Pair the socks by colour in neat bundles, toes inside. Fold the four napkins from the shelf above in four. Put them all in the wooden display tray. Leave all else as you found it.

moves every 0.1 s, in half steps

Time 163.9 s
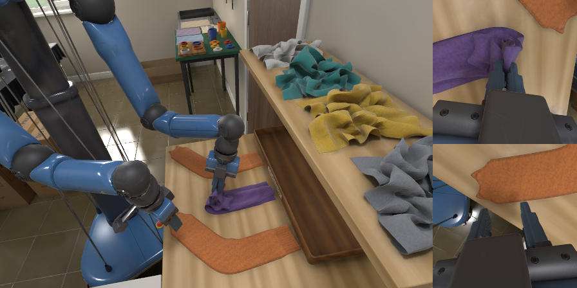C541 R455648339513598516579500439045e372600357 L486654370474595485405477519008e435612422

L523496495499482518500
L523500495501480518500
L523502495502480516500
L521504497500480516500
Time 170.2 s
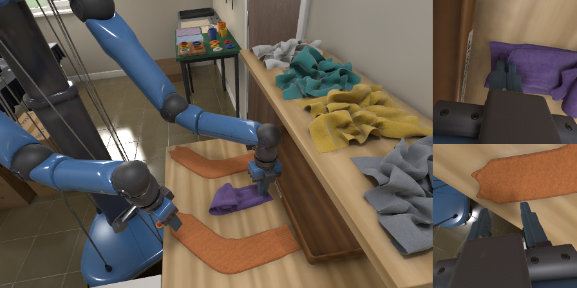C541 R455647339513598516579500439045e372600357 L524667375496600494403495476004e455601415

hold
hold
hold
L494488499501500494500
L490472499502500486500
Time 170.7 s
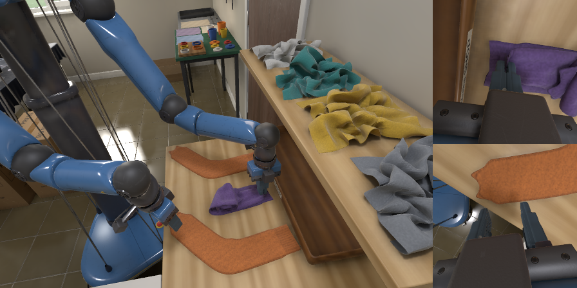C541 R455648339513598516579500439045e372600357 L524666375498600494403497476003e454602415

L486464498505500482500
L482460495505500482500
L475462494504500484500
L471464494504500484500
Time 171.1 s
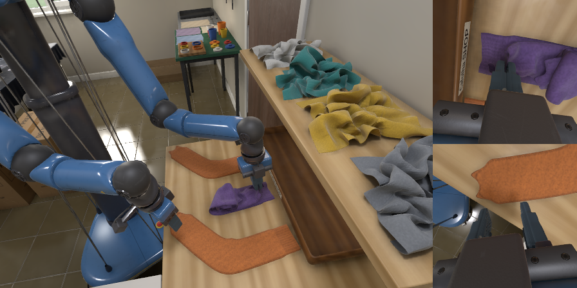C541 R455647339513598516579500439045e372600357 L519656374513599498404512476003e445607417

L469468493504500484500
L465472493504500484500
L461476492504500484500
L457478490505500482500
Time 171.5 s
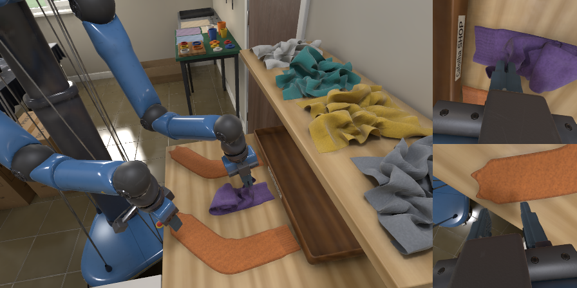C541 R455648339513598516579500439045e372600357 L511650373525597501406524476003e436611419

L455484489505500482500
L455488489504500484500
L457494492504500484500
L459500492504500484500
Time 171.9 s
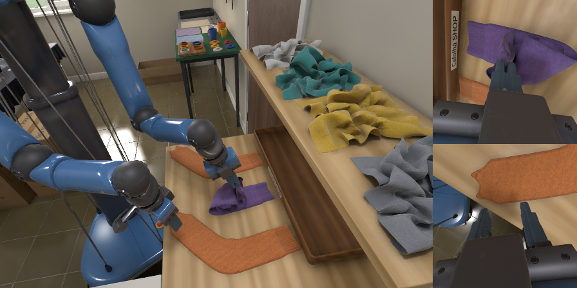C541 R455648339513598516579500439045e372600357 L502648371536593504409535477003e426615422

L461506490504500484500
L463510491504502484500
L465516493504502484500
L469520493503500482500
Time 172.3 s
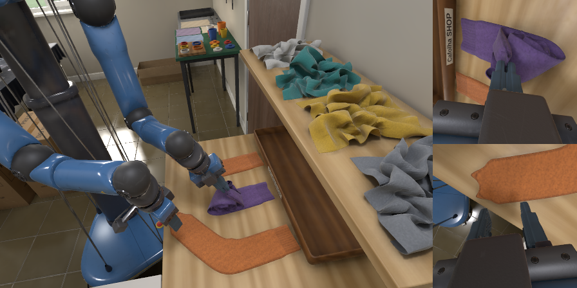C541 R455648339513598516579500439045e372600357 L493651369548587507415548479003e418616426

L475524494503500482500
L480528495504500484500
L486532498504500484500
L492532499504500484500
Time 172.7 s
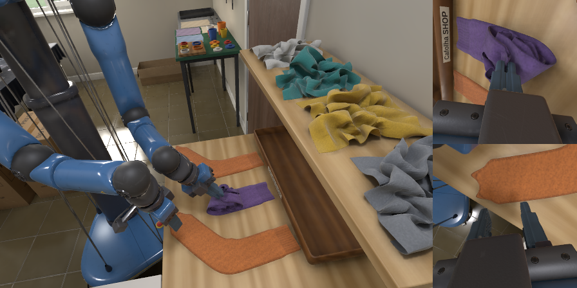C541 R455648339513598516579500439045e372600357 L489657368559580509422559481003e414617430

L496518499
hold
L500500500
hold
L498500500
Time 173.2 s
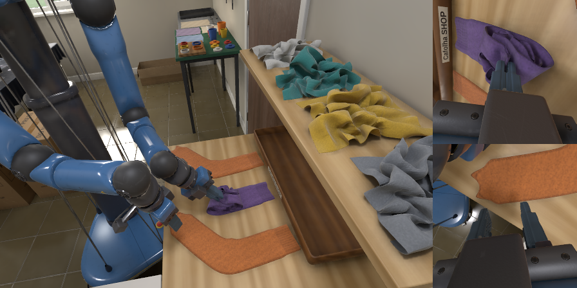C541 R455648339513598516579500439045e372600357 L489659368560579510423561481003e413617431

L492502499
L486504498
L482504495
L482504495500500498515
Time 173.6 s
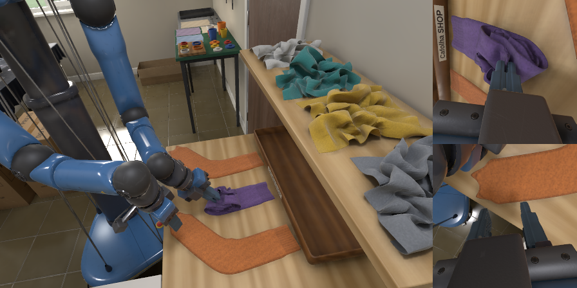C541 R455648339513598516579500439045e372600357 L486660367561579510423561481003e413617431

L486502496
L490500497500500500522
L492498499
L492500499500500500507
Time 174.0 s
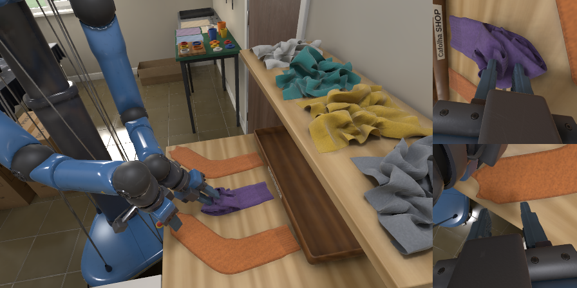C541 R455648339513598516579500439045e372600357 L483660366561579510424562481032e412617432

L492500499
L494498499
L494482499
L492468499
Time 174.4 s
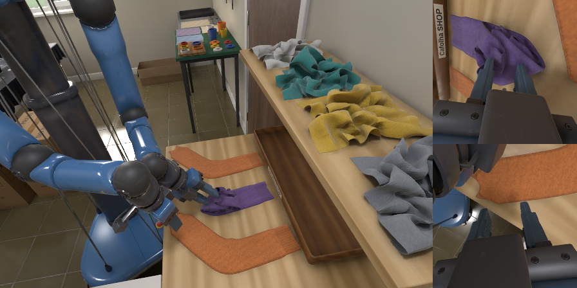C541 R455648339513598516579500439045e372600357 L482657366561579510424562481032e412618432

L492462497
L500464500500500502500
L529476508496500514500
L560490517495500523504
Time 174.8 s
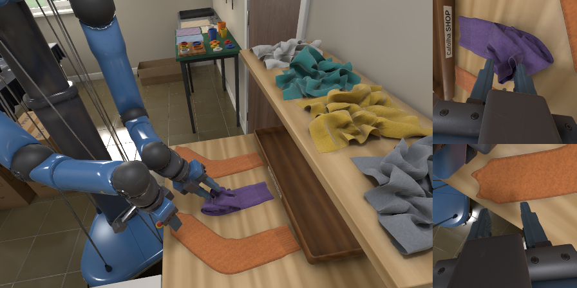C541 R455647339513598516579500439045e372600357 L484651367557581509421558480032e413617431

L574496521494500529500
L575498523492500529506
L573496523492500529500
L570496520494500529500
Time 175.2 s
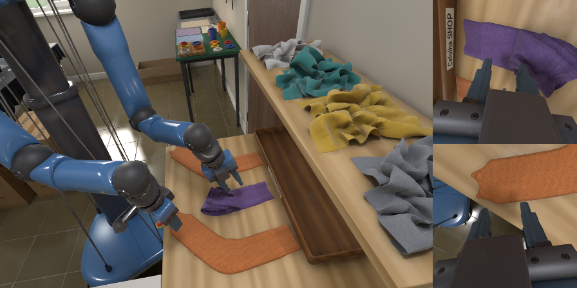C541 R455648339513598516579500439045e372600357 L502651372535594503409535478038e423615424

L562504517494500527500
L555516514494500525500
L551522511494500525500
L551522511492498525500
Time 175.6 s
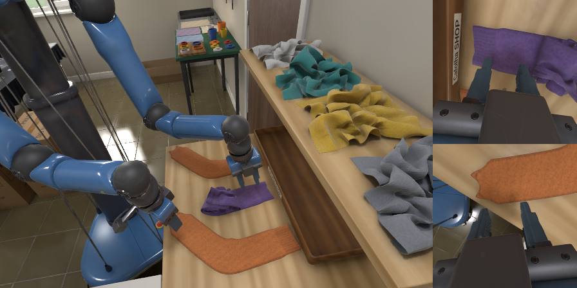C541 R455648339513598516579500439045e372600357 L515655375515599499404514476038e438611419

L551520511492498525500
L547518509495500523500
L527510506496500514500
L508502503
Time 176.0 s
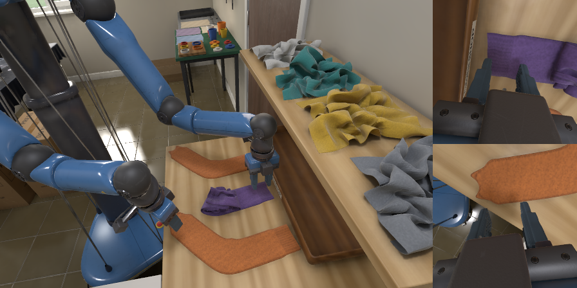C541 R455648339513598516579500439045e372600357 L523658376501600495403500476038e451604416

hold
hold
hold
hold
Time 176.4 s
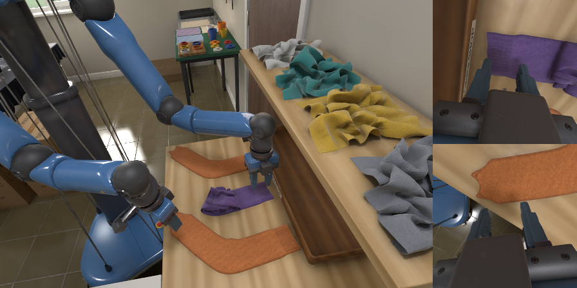C541 R455648339513598516579500439045e372600357 L523658377501600495403500476038e451604417

L506512501502500500500
L512524502502500500497
L512528502502500500500
L510526501502500500500
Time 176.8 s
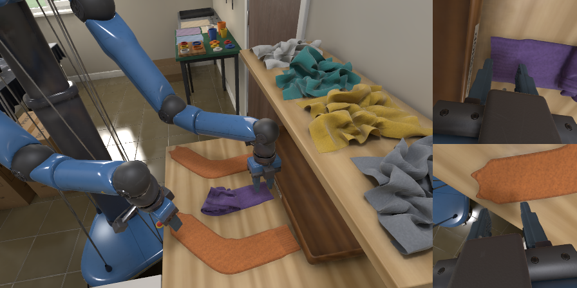C541 R455648339513598516579500439045e372600357 L525663377501600496403500476035e453603416

L506522501
L504518501
L500518500
L500516500500500500493
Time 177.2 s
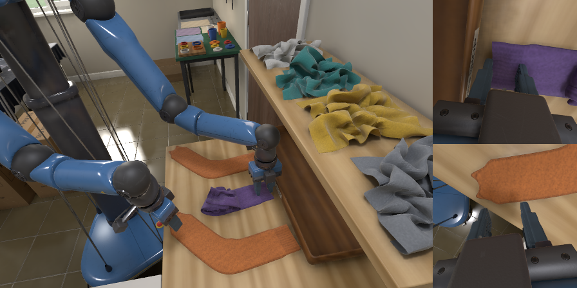C541 R455648339513598516579500439045e372600357 L526667377501600497403500476029e454602415

L496508499
L494506499500500500493
L494506499
L494504499500500500492
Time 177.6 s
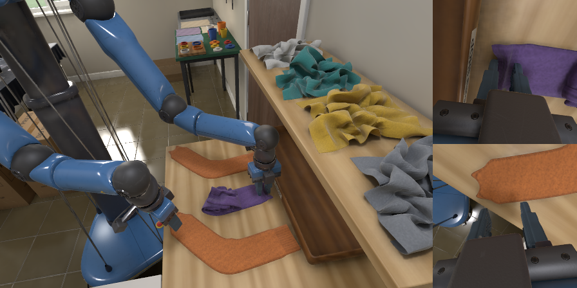C541 R455648339513598516579500439045e372600357 L525667377501600497403500476015e454602415

L492504499
L492504499
hold
L496504501
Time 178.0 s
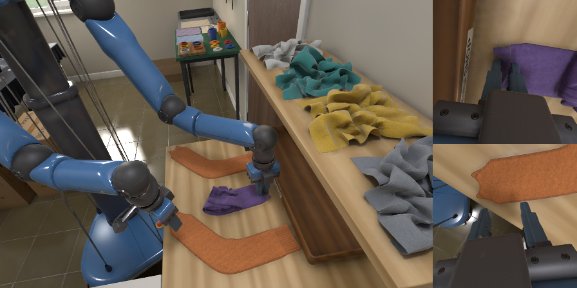C541 R455648339513598516579500439045e372600357 L524667376501600497403500476014e453603415

L496504501500500502493
L496504501500500502493
hold
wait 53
L494488501503500494500
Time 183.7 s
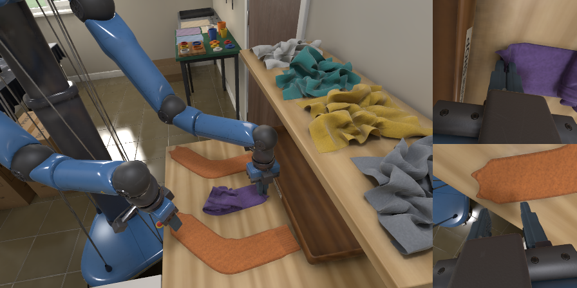C541 R455648339513598516579500439045e372600357 L524667376501600496403500476005e453603415

L492472499504500488500
L488464496502500484500
L482462497502500484500
L476464497504500486500
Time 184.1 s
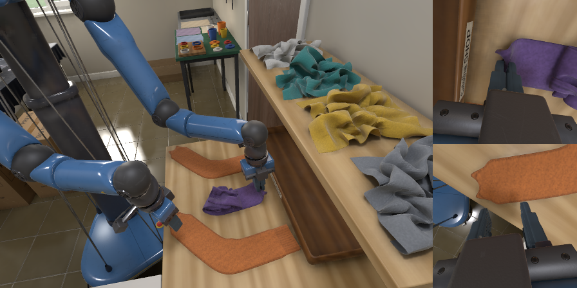C541 R455648339513598516579500439045e372600357 L522661376510599498403509476005e446607417

L473466494504502486500
L469468493504500486500
L465470491504500486500
L463474491504500486500
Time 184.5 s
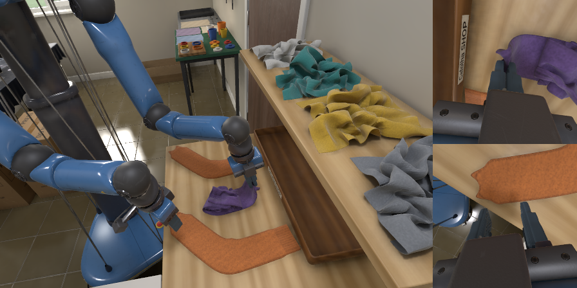C541 R455648339513598516579500439045e372600357 L514653374522598502405522476005e437611419

L461476492502500486500
L459480492502500486500
L457486490504500486500
L459492490504500486500
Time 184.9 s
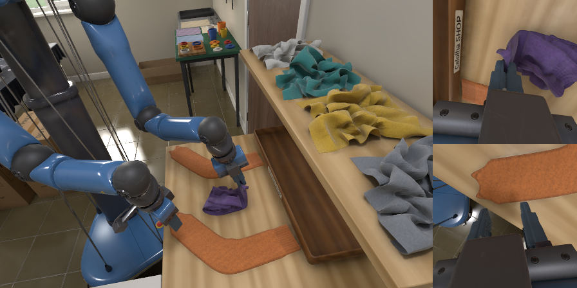C541 R455648339513598516579500439045e372600357 L506649373531595503408531477005e428614421

L461498490504500486500
L461502490504500486500
L463506493502502484500
L469512493502502484500
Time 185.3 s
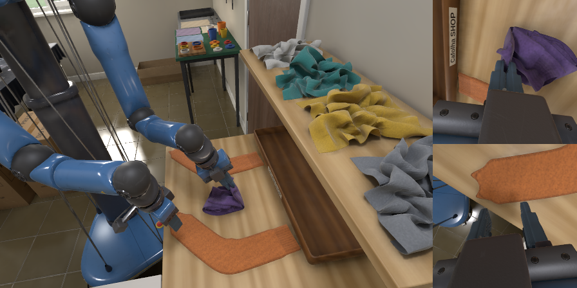C541 R455648339513598516579500439045e372600357 L497649370543590506413544478005e421616425

L473516494502500486500
L477520495504500486500
L480526495504500486500
L486530496502500486500
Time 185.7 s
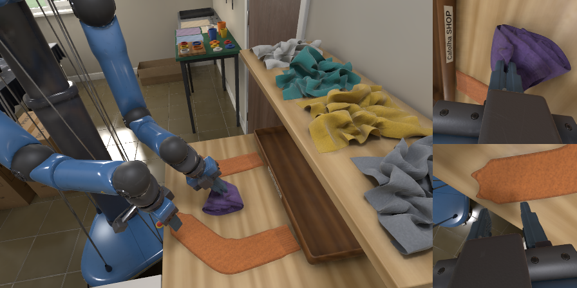C541 R455648339513598516579500439045e372600357 L492653369553584508418554480005e416617429

L492528499502500488513
L492516499501500492500
L490506499501500496520
L492502499
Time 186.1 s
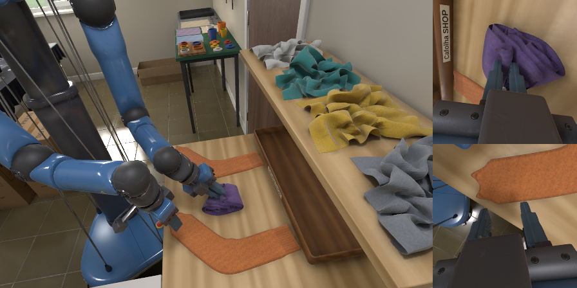C541 R455648339513598516579500439045e372600357 L490658369559581509422559480019e414617431

L492500499500500502513
L490498497
L490496499
L493484503
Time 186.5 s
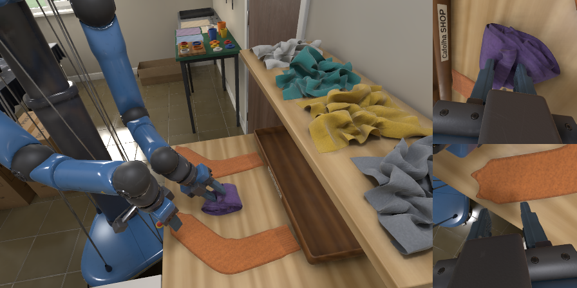C541 R455648339513598516579500439045e372600357 L488657368558581509421558480032e413617431

L495472507
L495466509
L494468513500500502512
L499476524498502512500
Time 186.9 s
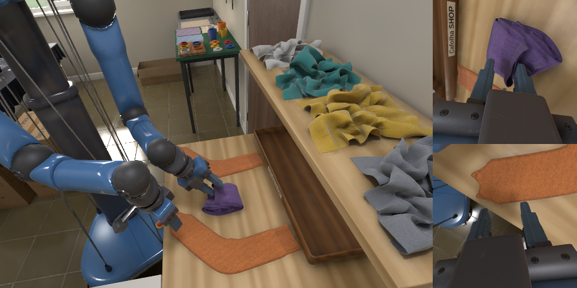C541 R455648339513598516579500439045e372600357 L486651370557581509421558480032e412618433

L503486535496504526525
L504490539493502531500
L503490537493502531537
L503488537493504531500
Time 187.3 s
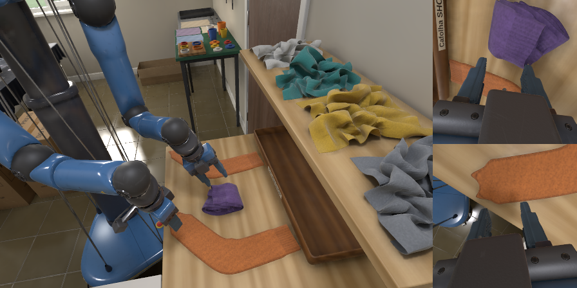C541 R455648339513598516579500439045e372600357 L487648378539592504410539480060e414617433

L502488539493504531521
L502488539493502531500
L502488539495502532513
L501486535496504530500
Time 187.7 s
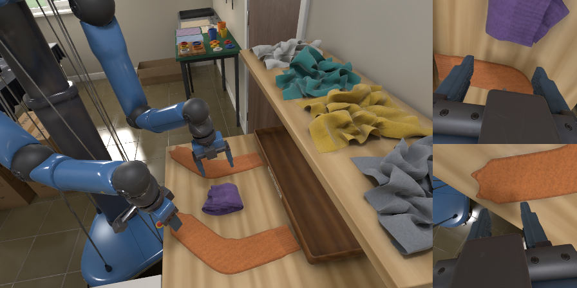C541 R455648339513598516579500439045e372600357 L488645387515599498403515481094e419617432

L501492522495502520500
hold
hold
hold
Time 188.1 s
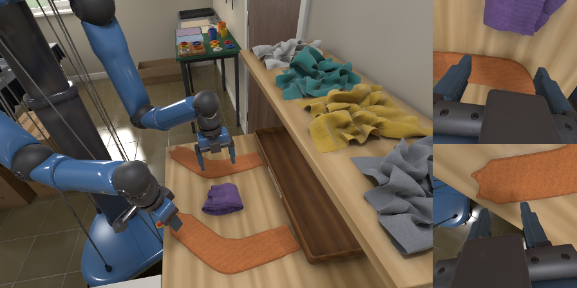C541 R455648339513598516579500439045e372600357 L488644390506600496402505482094e421617431

L500498500
L500500498500502500500
L504510484500508502500
L506520471497516504500
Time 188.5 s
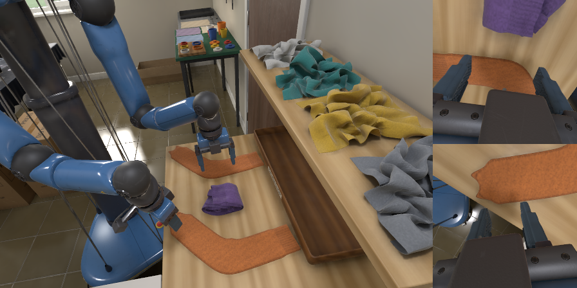C541 R455648339513598516579500439045e372600357 L488645388506600496401505485094e422616430

L507522465497518504500
L509522463498518502500
L509522463497518504500
L507522463497518504500
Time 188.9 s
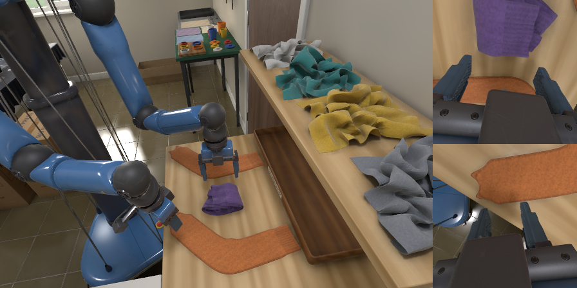C541 R455648339513598516579500439045e372600357 L490650380502600493400502499094e426615427

L507520465497518504500
L507520467498518502500
L505524479
L501526492498504500500
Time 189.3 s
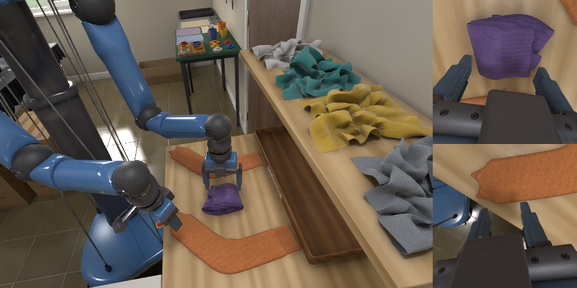C541 R455648339513598516579500439045e372600357 L491656373499600492401500510094e429614424

L500526498
L500526498
L500526498
L498526498
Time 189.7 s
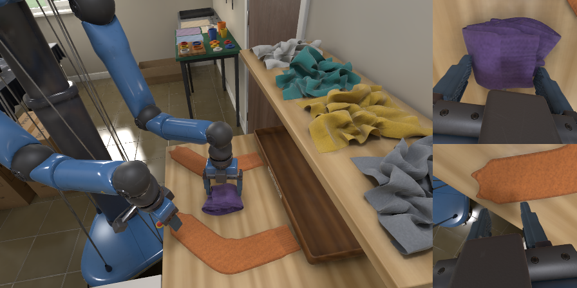C541 R455648339513598516579500439045e372600357 L492661373499600491401500511094e428615424

L501526496
L501524496
L500514498
hold
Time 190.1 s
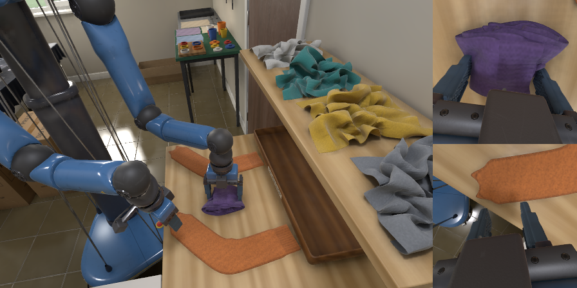C541 R455648339513598516579500439045e372600357 L492666372500600491401500511094e428615424

hold
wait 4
L498502502500500500490
hold
hold
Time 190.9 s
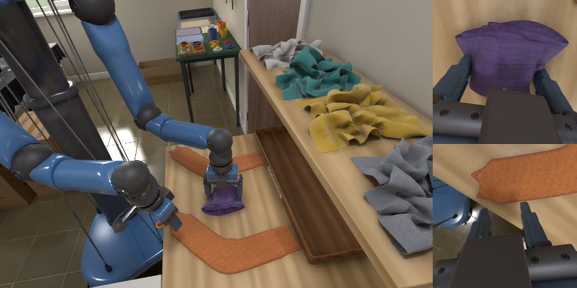C541 R455648339513598516579500439045e372600357 L492666372500600491401501511094e428615425

L500502500
hold
hold
L500502502502498500490
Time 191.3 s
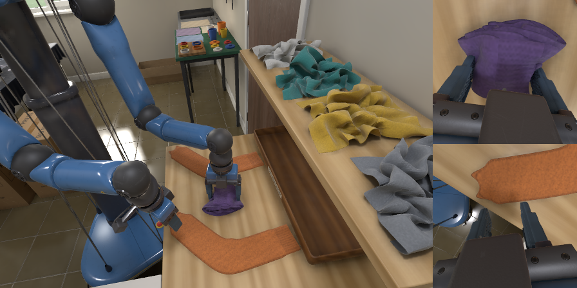C541 R455648339513598516579500439045e372600357 L492666372500600491401501511078e428615425

L500502502502498500490
L500502500500500500497
hold
hold
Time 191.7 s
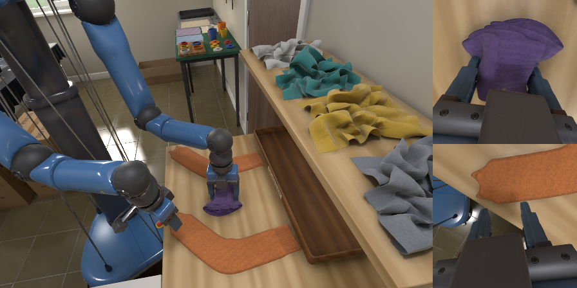C541 R455648339513598516579500439045e372600357 L492666372500600491401501511072e428615424

L498502500500500502490
L498502500500500502490
L500502502500500500497
hold
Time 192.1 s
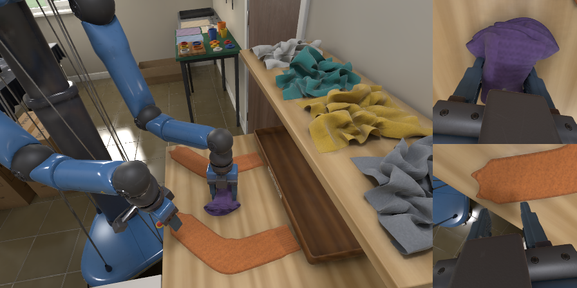C541 R455648339513598516579500439045e372600357 L492666372499600491401500511059e428615425

hold
L500502502502500500490
hold
L500502500
hold
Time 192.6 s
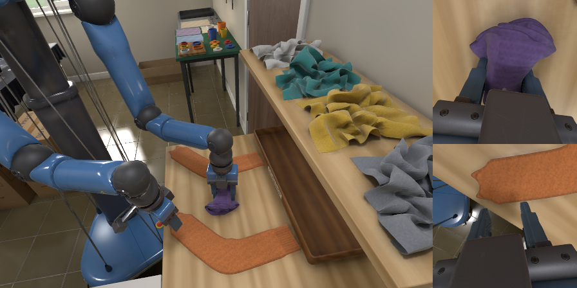C541 R455648339513598516579500439045e372600357 L492666372499600492401500511050e428615424

L500502500500500500494
hold
hold
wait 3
L498498502
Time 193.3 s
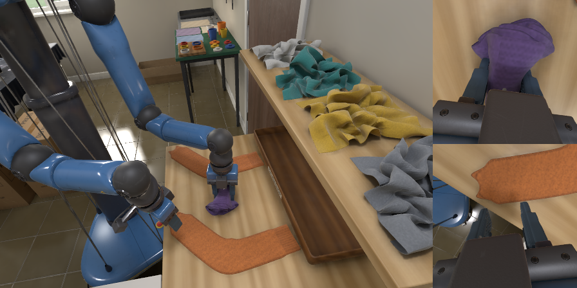C541 R455648339513598516579500439045e372600357 L492666372499600491401500511044e428615424

L498488502
L500478500
L500474500
L500472500
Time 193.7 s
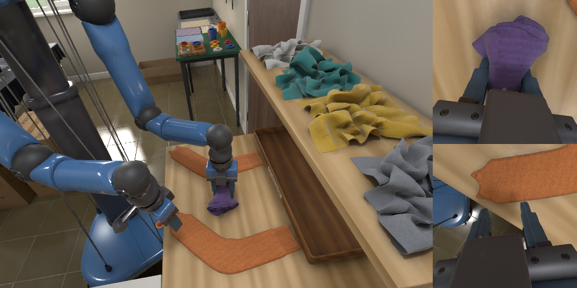C541 R455648339513598516579500439045e372600357 L491662372499600492401500511044e428615424

L500472500
L500476500
hold
L500496500
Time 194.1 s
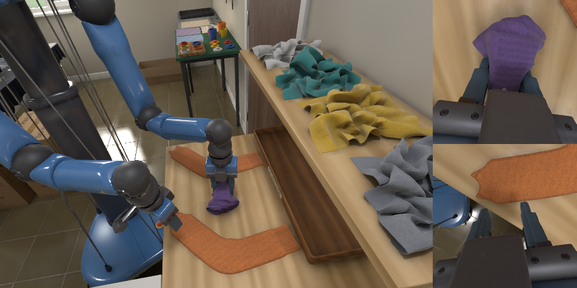C541 R455648339513598516579500439045e372600357 L491658372499600492401500511044e429614424

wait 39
L500500500500500500494
hold
hold
hold
hold
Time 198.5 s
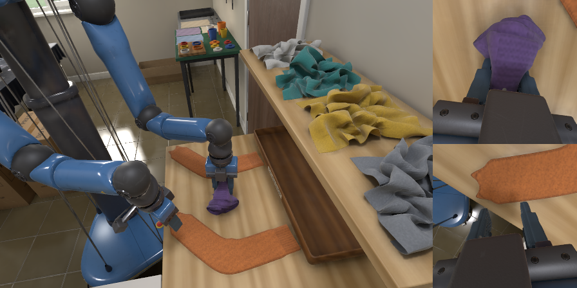C541 R455648339513598516579500439045e372600357 L492658372499600492401500511038e429614424

hold
L500498500500500500495
hold
L502498502
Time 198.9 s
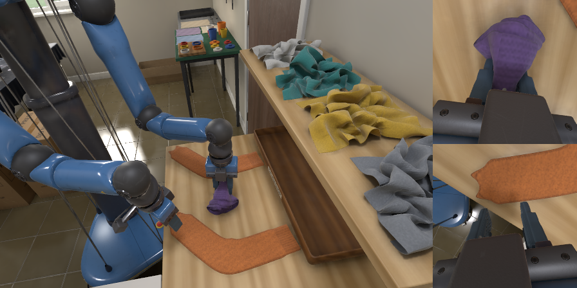C541 R455648339513598516579500439045e372600357 L492658372499600492401500511033e429614424

L506486513501500492500
L510470526503500482500
L513464534503500480500
L513464534503500480500
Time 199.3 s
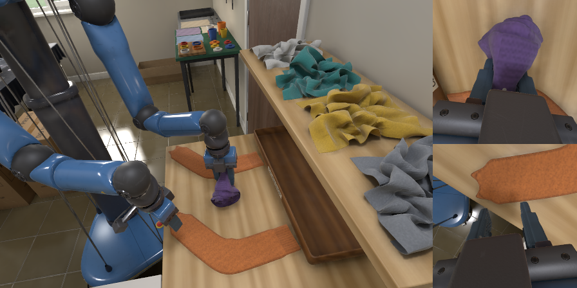C541 R455648339513598516579500439045e372600357 L494652378511599493401512511033e426615426

L513464532503500478500
L515468535503500478500
L519478549502496484500
L521490566502492488500
